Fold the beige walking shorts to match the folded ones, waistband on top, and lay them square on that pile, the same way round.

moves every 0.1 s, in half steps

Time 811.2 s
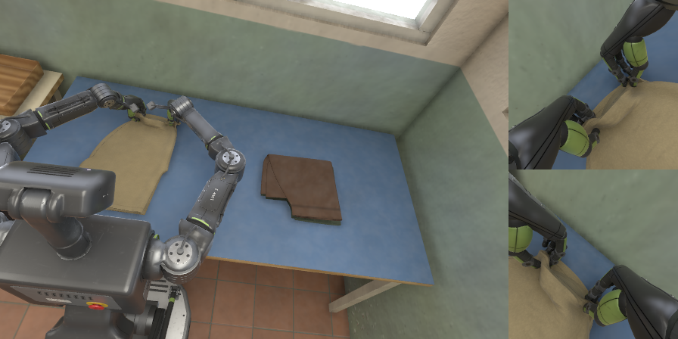C554 R455741468485599502481495598003t516533625i521550626m508552627r488547622l472549609e516693383 L424742466509600499462502408009t517459620i521437624m505432624r487432622l472430609e356697390

L499494502499504502500t499509504i500499501
L500494500499504502500t499506502r500504499l501504500
L500494500499504502500t499504501m500501500r500503499l501503500
L501492503499504502500t500503501
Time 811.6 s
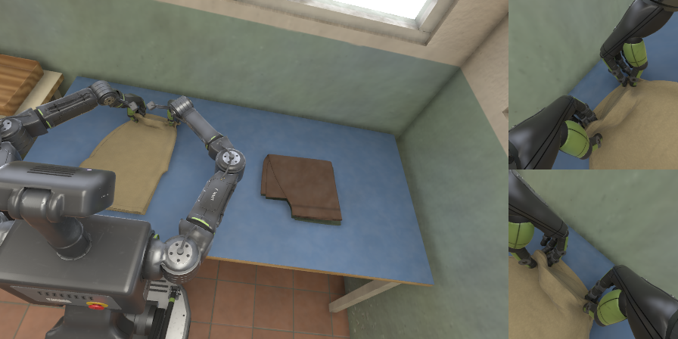C554 R455741468485599502481495598003t516533625i521550626m508552627r488547622l472549609e516692383 L424741467508600498459501409017t515466623i521437624m504433625r487438621l473436609e357697390

L501492503498504504500t500503501i500499501
L500494500498504504500t500503501
L500494500499504502500t500516501i500487501m500490501r500489500l500488500
L499492502499504502500t500520501i500482500m500484501r500482501l500483500
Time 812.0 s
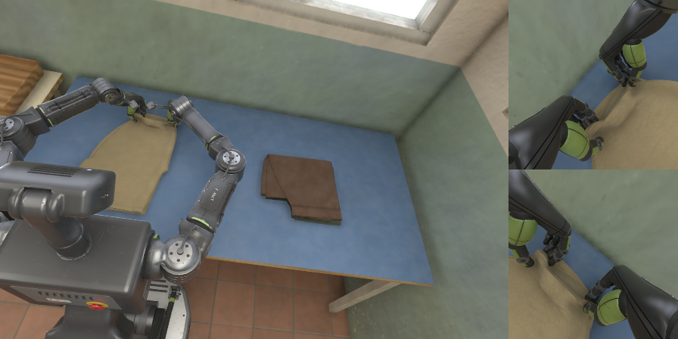C554 R455741468485599502481495598003t516533625i521550626m508552627r488547622l472549609e516692383 L424740467506600496456499410033t515476624i521429626m504428625r487432621l473430610e358696391

L499492502498504504500l500484500
L500494500498504504500m500493500r500489500l500489499
L502494501499504502500
L501494503499504502500
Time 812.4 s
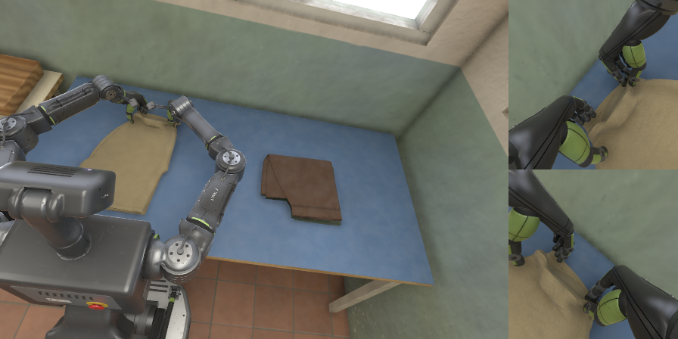C554 R455741468485599502481495598003t516533625i521550626m508552627r488547622l472549609e516692383 L423739468504600495453497412056t515488625i521418625m504417626r487418622l473416609e360695392

L500494500l500499500
hold
L499504497
L498510499
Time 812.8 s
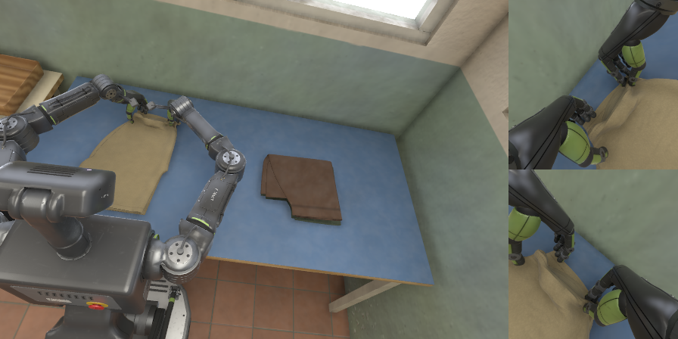C554 R455741468485599502481495598003t516533625i521550626m508552627r488547622l472549609e516692383 L423740468503600494453497412056t515489625i521418625m504417626r487417622l472415609e361695392

L498512499
L501510498
L501510498
L501510498
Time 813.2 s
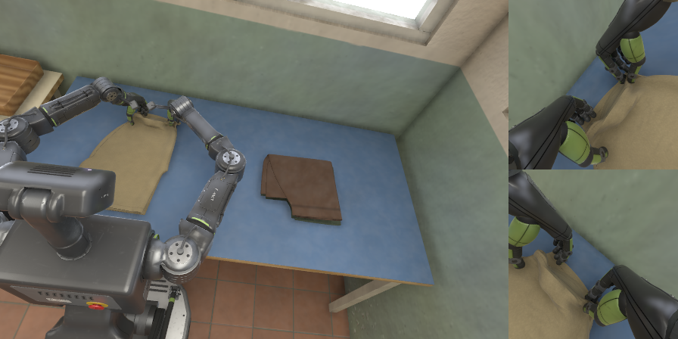C554 R455741468485599502481495598003t516533625i521550626m508552627r488547622l472549609e516692383 L423742468503600495453497412056t515489625i521418625m504418625r487417622l472415609e361697392

hold
L499506497
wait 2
L500504496t500495499i500505500m500505500r500505500l500506500
L499504493496500503500
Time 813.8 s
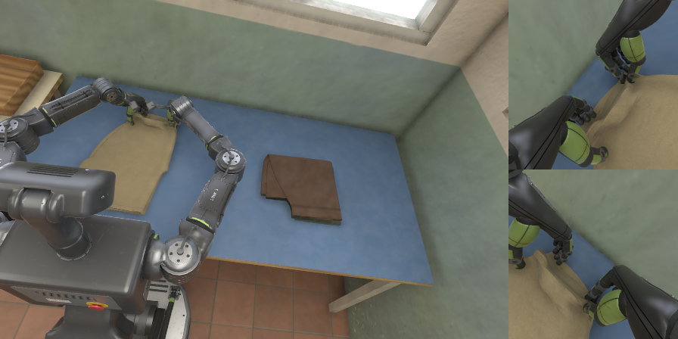C554 R455741468485599502481495598003t516533625i521550626m508552627r488547622l472549609e516693383 L423742468503600495453498412054t515488625i521419625m504419625r487418622l472416609e361697392

L500504491t500495500i500505500r500505500l500505500
L500504491496500503500t500496500i500505500m500504500r500505500l500505500
L500504491495500502500t500496500i500505500m500504500r500505500l500505500
L500504491t500496500i500505500m500504500r500505500l500505500
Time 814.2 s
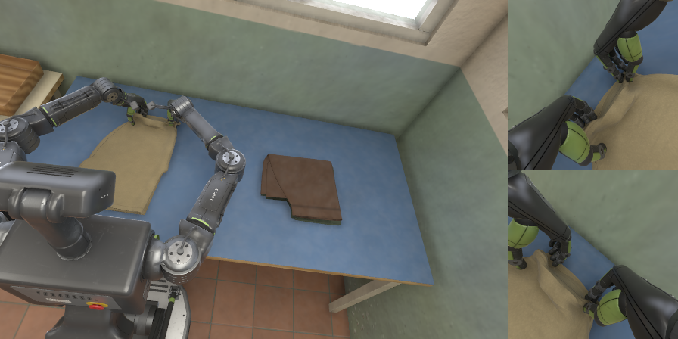C554 R455741468485599502481495598003t516533625i521550626m508552627r488547622l472549609e516693383 L423742467502600493453495412043t515482624i521424625m504424625r487425622l472424609e361696392

L500504491495500502500t500496500i500505500m500504500r500505500l500505500
L498504490i500505500m500504501r500505500l500505500
L500504491496500503500t500496500i500505500m500504501r500505500l500505500
L500504491496500503500t500496500i500505500m500504500r500505500l500505500
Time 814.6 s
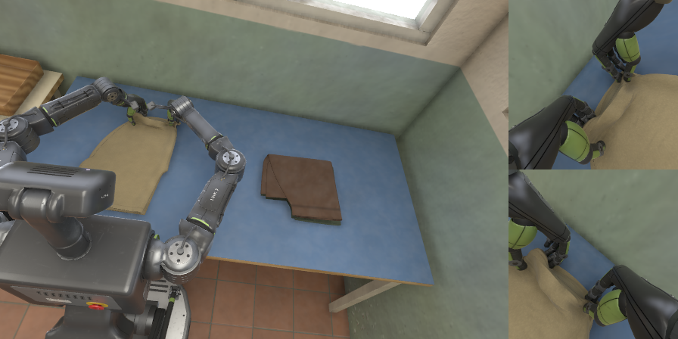C554 R455741468485599502481495598003t516533625i521550626m508552627r488547622l472549609e516693383 L423742466501600492453493412034t515478624i521429625m504429625r487431622l472430609e361696392

L500504491495500502500t500496500i500505500m500505500r500505500l500505500
L498504490495500502500t500496500i500505500r500505500l500505500
L498504490496500503500t500496500i500506500m500504500r500505500l500505500
L498504490496500503500t500496500i500506500m500504500r500505500l500505500
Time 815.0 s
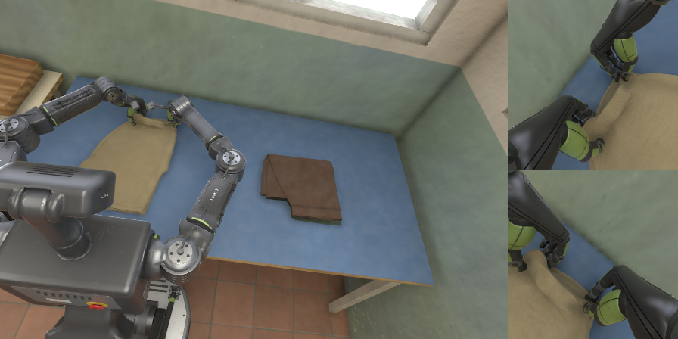C554 R455741468485599502481495598003t516533625i521550626m508552627r488547622l472549609e516693383 L423742465500599490453491412025t515474624i521433626m504434625r487438622l472437609e361696392

L500506491496500503500t500495500i500506499m500504500r500506500l500505500
L500506491496500503500t500495500i500507499m500504500r500506500l501505500
L498506490495500502500t500495500i500507499m500504500r500506500l501505500
L498506490495500502500t500495500m500504500r500506500l500505500
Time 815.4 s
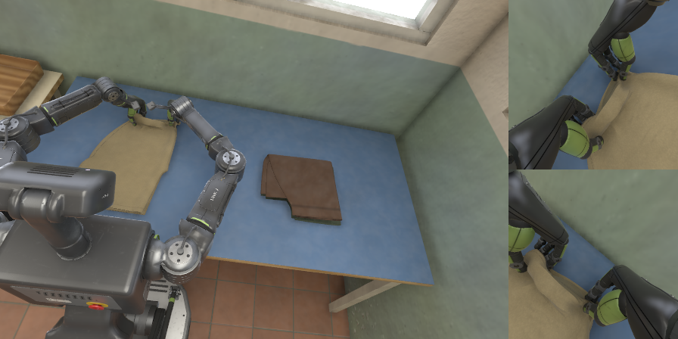C554 R455741468485599502481495598003t516533625i521550626m508552627r488547622l472549609e516693383 L424742463500599488453489413016t515470625i521439626m504439625r487445622l473443609e361696392

L498506490496500503500t500494500i500506500m500504500r500506500l500505500
L498506490496500503500t500494500i500501500m500505500r500506500l500505500
Lt500493499m500505500l500505500
Lt500493499m500505500
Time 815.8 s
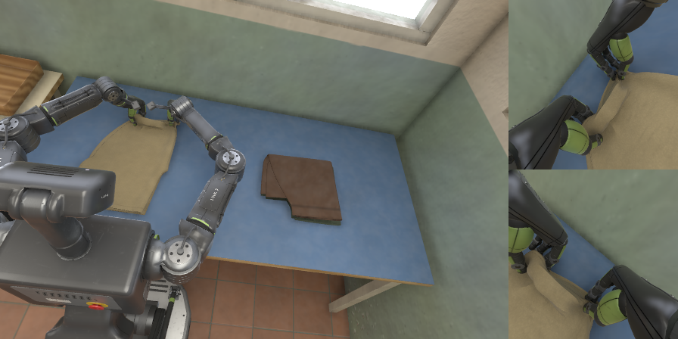C554 R455741468485599502481495598003t516533625i521550626m508552627r488547622l472549609e516693383 L424742463499599486453487413010t515465625i522439626m504442626r487452622l472449609e361695392

Lt500492499m500506499
Lt500497499i499503499m500502499r500497499l500499500
Lt502482493i499512496m501506497l501496500
Lt504467485i499520493m501511495r500498500l500497500
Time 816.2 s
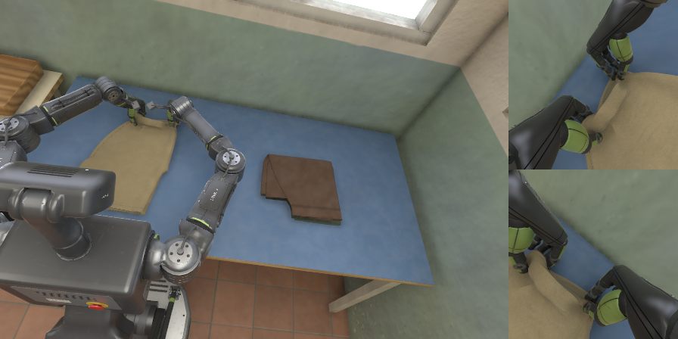C554 R455741468485599502481495598003t516533625i521550626m508552627r488547622l472549609e516693383 L424742462499599486453487413006t515463625i521440626m504444626r487450621l472450609e361695392

Lt506458476i499525489m501514493l500498500
Li498523490
hold
R501500498 L497506496
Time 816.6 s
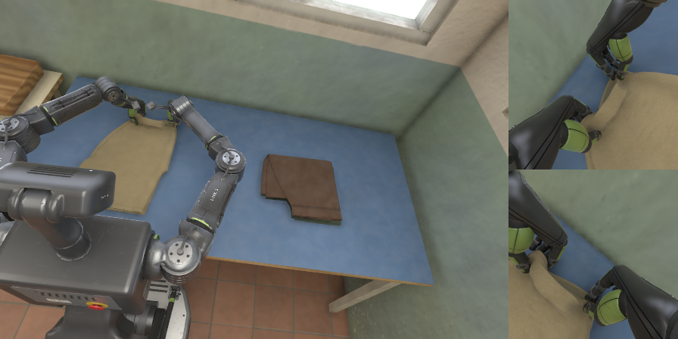C554 R455741468485599502481495598003t516533625i521550626m508552627r487547622l472549609e516693383 L423742462499599486453487413001t516460624i522442625m503444625r487450622l472448609e361695392

R502490496 L498496495t505462478
R503476495 L499482493501500498500
R502460492 L498466490503500495500e484484496
R500448487503500499500 L497454487503498495500e484480496
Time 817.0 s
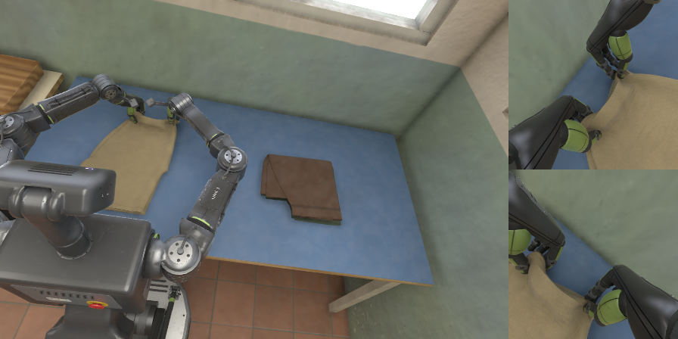C554 R455735467485599502481495598003t516533625i521550626m508552627r488547622l472549609e517690383 L423737461501599487453489413001t516459624i523442626m503444626r487450622l472448609e359694391

R498440481 L499446484505498494500e479480494
R500438478503500499500 L498442481506498492500e475480492
R499436475504500500500 L497440479506498492500
R498442472 L497446479504498493500
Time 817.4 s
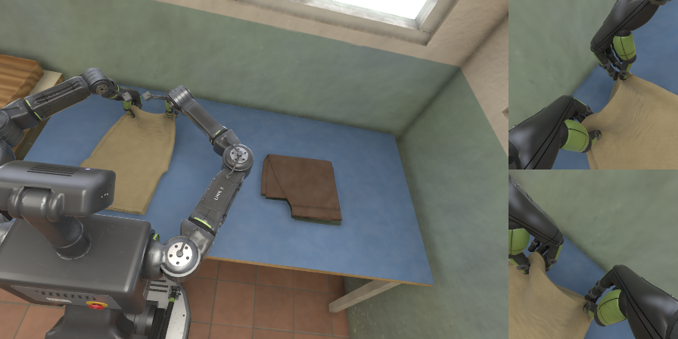C554 R455722463486599505482492598003t516533625i521550626m508552627r488547622l472549609e520684381 L423725457506599492454495411001t516459624i523442626m503444626r487450622l472448609e353689390

R498444468502500501500 L499450475505498494500
R500444464504500502500 L500450473507498495500
R500446460504500500500 L498454468506498496500
R498448454504500500500 L500456464506498496500
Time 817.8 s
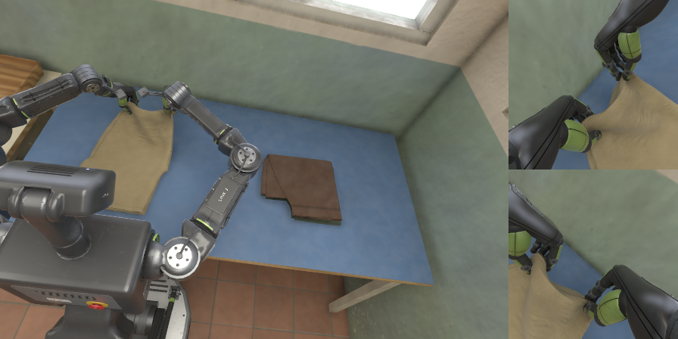C554 R455710455486599508482489598003t516533625i521550626m508552627r488547622l472549609e525678378 L423716451510599496455501411001t516459624i523442626m503444626r487450622l472448609e348686387

R496452449504500502500 L499456462507498495500
R497454447504500502500 L498460459507498495500
R499458448 L499466462506498496500
R499466453502500501500 L499470466504498497500e483486489
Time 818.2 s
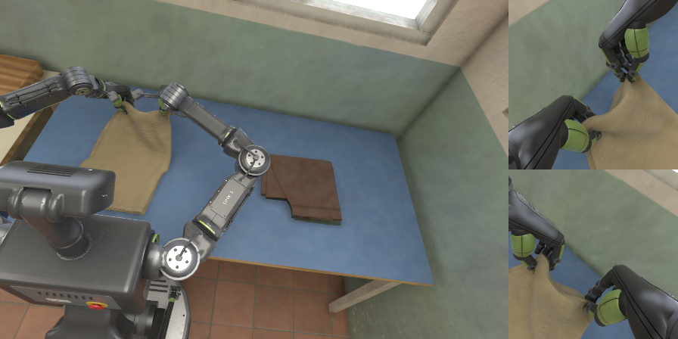C554 R454701444485598511482487597003t516534625i521550626m508552627r488547622l472549609e530673374 L422708443514599502457508410001t516459624i523442626m503444626r487450622l472448609e342683384

R499474462 L499478470504500497500e487488491
R499480470502498501500 L500484478e488494492
R497488483 L500492487e494494495
R499494493500500500500 Le500500500
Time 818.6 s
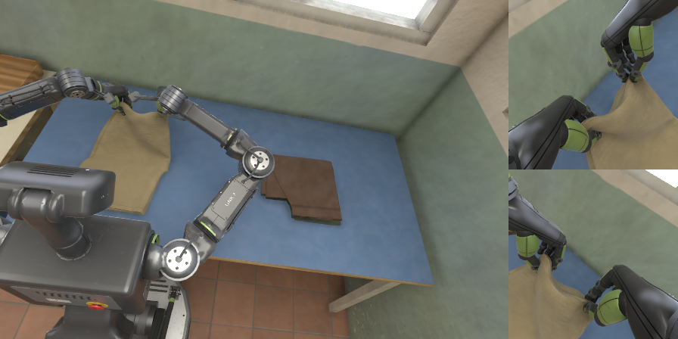C554 R454698439484598512482485597003t516534625i521550626m508552627r488547622l472549609e532671372 L422705440515599504457510410001t516459624i523442626m503444626r487450622l472448609e339681382

R501498498 L501498498500500500500
L501498498
hold
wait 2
L501496498
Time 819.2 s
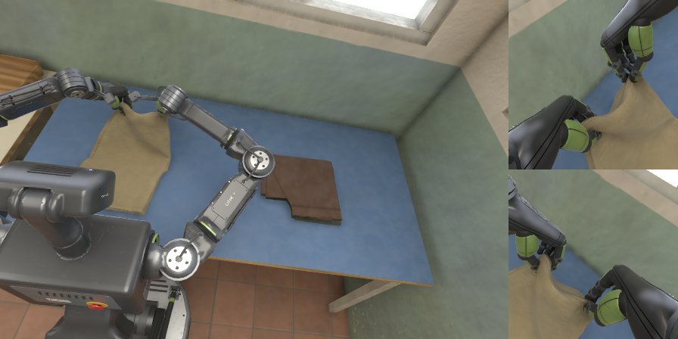C554 R454698439484598512482486597003t516534625i521550626m508552627r488547622l472549609e532671372 L422705440515599503457509410001t516459624i523442626m503444626r487450622l472448609e339682382

hold
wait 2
B497500500
B487500500
B472500500
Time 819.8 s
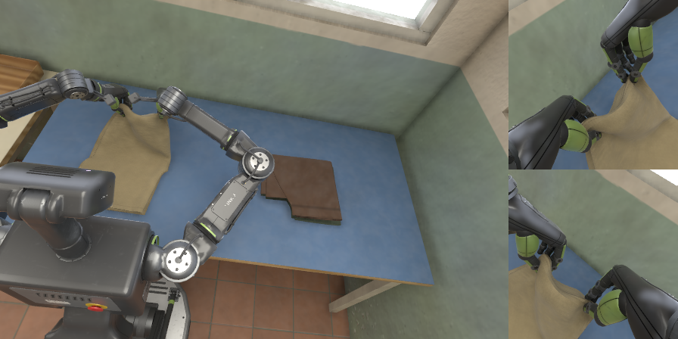C554 R454699436484598511482486597003t516534625i521550626m508552627r488547622l472549609e532671370 L422706437514599503457509410001t516459624i523442626m503444626r487450622l472448609e339681380

B459500500
B449500500
B443500500
B441500500
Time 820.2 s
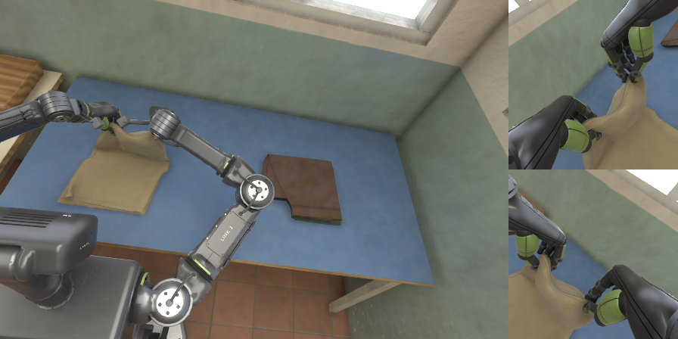C554 R453698411484598512482485597003t516534625i521550626m508552627r488547622l472549609e531670349 L421704412515599504457510410001t516459624i523442626m503444626r487450622l472448609e338681359

B443500500
B449500500
B458500500
B470500500
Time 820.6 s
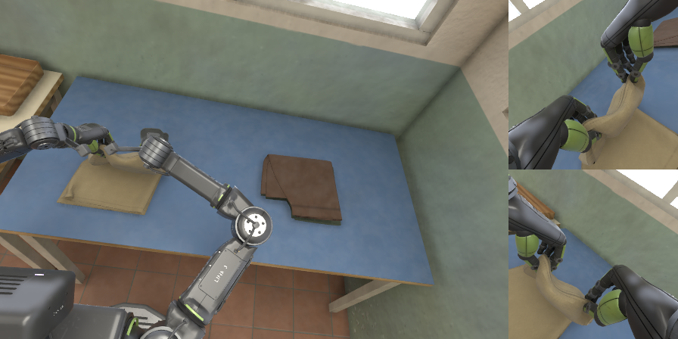C554 R451698390484598512482485597003t516534625i521550626m508552627r488547622l472549609e530671326 L420705391515599504457510410001t516459624i523442626m503444626r487450622l472448609e337682336

B484500500
hold
hold
hold
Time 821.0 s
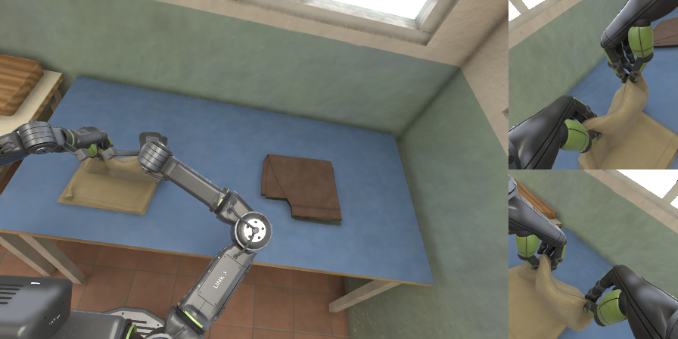C554 R451699389484598511482486597003t516534625i521550626m508552627r488547622l472549609e529671322 L420705390514599503457509410001t516459624i523442626m503444626r487450622l472448609e337682332

hold
hold
hold
hold
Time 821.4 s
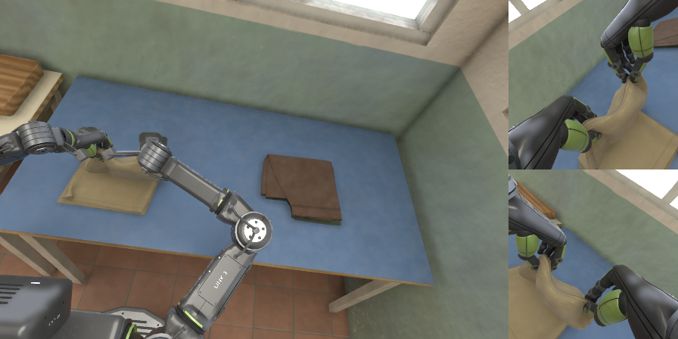C554 R451698388484598512482485597003t516534625i521550626m508552627r488547622l472549609e530671322 L420705389515599504457510410001t516459624i523442626m503444626r487450622l472448609e337681332

L500498500
hold
hold
hold
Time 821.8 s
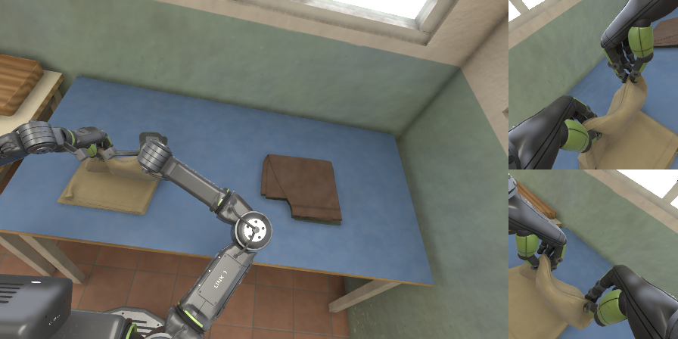C554 R451698389484598511482486597003t516534625i521550626m508552627r488547622l472549609e529671322 L420705389514599503457509410001t516459624i523442626m503444626r487450622l472448609e337681332

hold
hold
R501504489 L499504493
R499512479502500501500 L498510486
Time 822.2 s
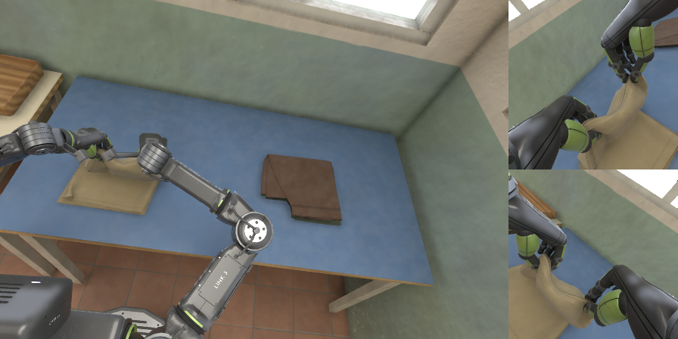C554 R451699387484598512482485597003t516534625i521550626m508552627r488547622l472549609e530671322 L419706389514599503457509410001t516459624i523442626m503444626r487450622l472448609e336682332

R499522470 L499518479503498499500
R498528463503500499500 L501522476
R498534459 L498530472503500499500
R499538457503500499500 L499534470504500500500
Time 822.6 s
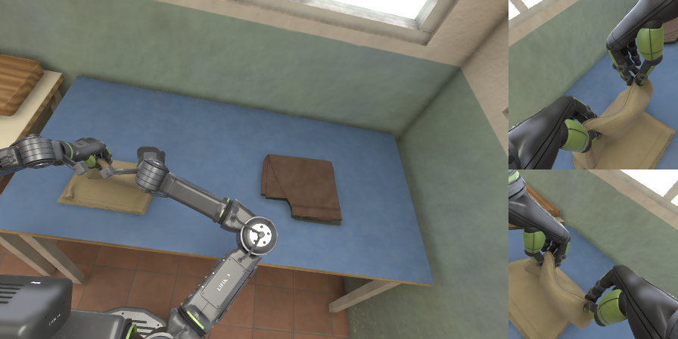C554 R451706380485598514482484597003t516534625i521551626m508552627r488547622l472549609e533673320 L419712384515599506458512410001t516459624i523442626m503444626r487450622l472448609e333685330

R498542459504500500500 L499536470504498500500
R497546461 L498538472503498499500
R498546463503498499500 L499536475503498499500
R499546466503498499500 L500538478504498500500
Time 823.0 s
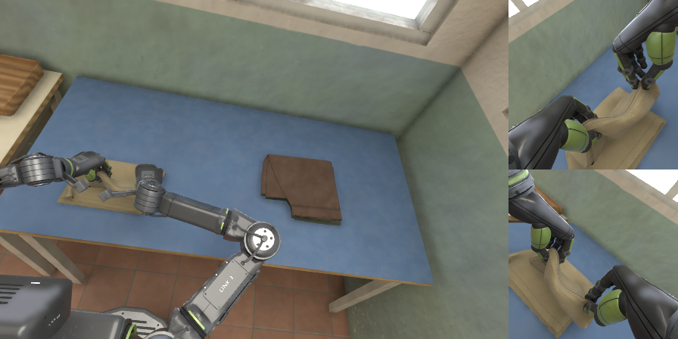C554 R450717372485597516481481596003t516534625i521551626m508552627r488547622l472549609e536678319 L419720378515598509460515410001t516459624i523442626m503444626r487450622l472448609e330689328

R498548468503500499500 L500538478
R499550470504500500500 L499540479503500499500
R500550473 L498540481504500500500e493520492
R499550475504500500500 L500540482504498500500e490516493
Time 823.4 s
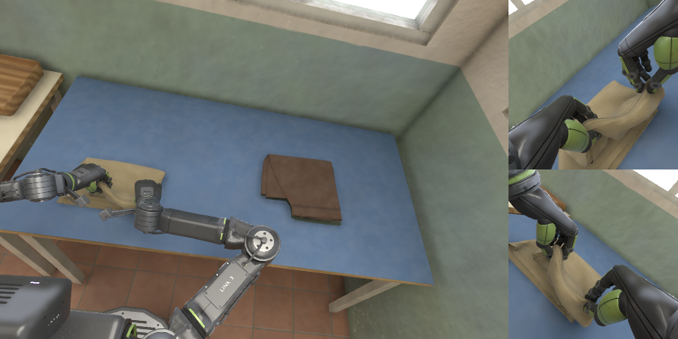C554 R450728366485597519481478596003t516534624i522551626m508553627r488547622l472549609e538684318 L419729374515598512460518410001t516459624i523442626m503444626r487450622l472448609e328694326

R497546479 L501538485
R498542481502500501500 L499534488503500499500
R499530488 L500522491
R500526491503500499500 L499520493
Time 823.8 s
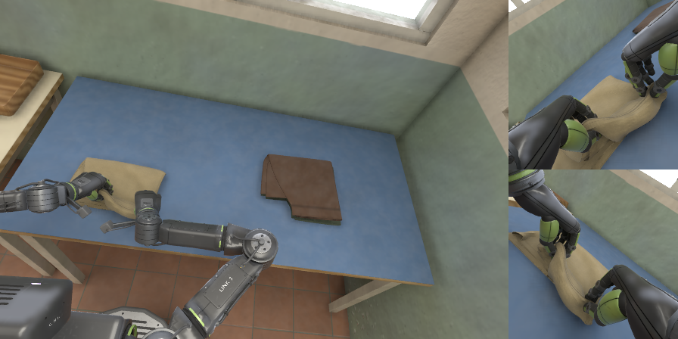C554 R450737363485597521482477595003t516534624i522551626m508553627r488547622l472549609e538691319 L419736372516598514460519410001t516459624i523442626m503444626r487450622l472448609e326698325

L500510496502498501500
R499504497e498496504 L499502497
L499500497500500500500
hold
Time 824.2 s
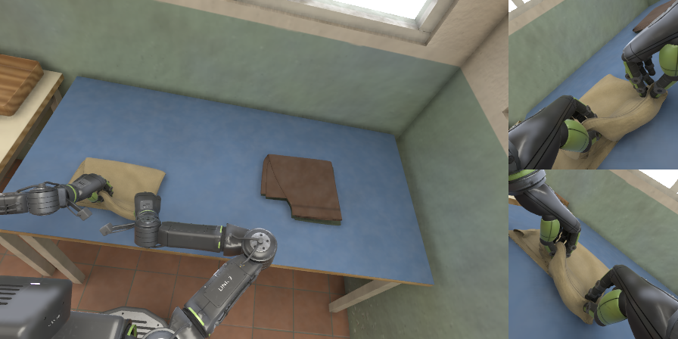C554 R449738363485597521482476595003t516534624i521551626m508553627r488547622l472549609e538691319 L418738372516598515461520410001t516459624i523442626m503444626r487450622l472448609e326699325

hold
Rt504542479 Lm502513494
Rt502529487i498488494m497495495r499509502l497508502 Lt503478489i497511495m501503497r500491501l498492502
Rt499500499i500513501m496514499r499522502l498521503 Lt500507500i498490500m501487500r499478502l498482502
Rt499477500i500529500m498525500r499530501l499531501 Lt499529501i498476500m500474499r499467500l500472500
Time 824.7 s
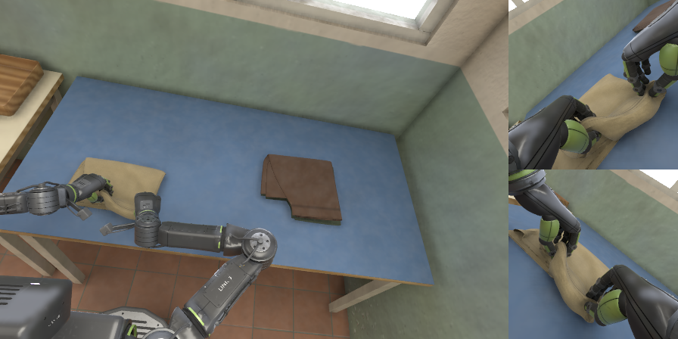C554 R449738363485597521482476595009t516536624i521559627m505561626r486562624l469564612e538691319 L418738372516598515461520410010t516461623i521436626m504436626r487435623l470435611e326699325

Rt499470501i501529499m498528499r500528498l502525499 Lt499535501i499475499m500476499r501476499l501478499
Rt500472500i500523498m499519499r501517498 Lt499533499i500482499m500484499l501486499
Rt500490499i500509498l502508498 Lt500515499i500494500m500494500r501496499l502492499
Rt500499500i500502500 Lt500502500
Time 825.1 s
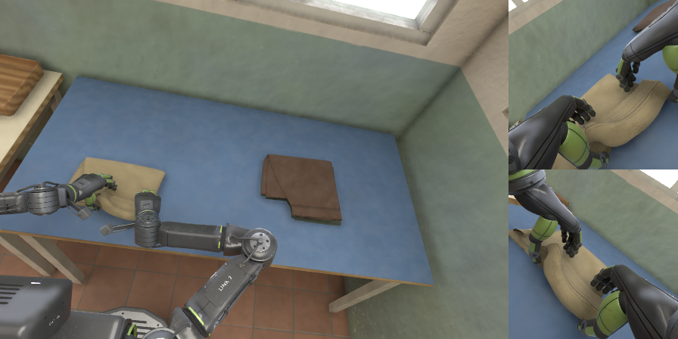C554 R449738363485597521482476595063t515507624i521585625m504584625r487584622l472585610e538691319 L418738372516598515461520410066t515496624i521414625m504415625r488416622l472414610e326699325

Rt500503500 Lt500495500i500502500l501498499
Lt500495501r500499500
Ri500499500 Li500501500
Lt500499500
hold
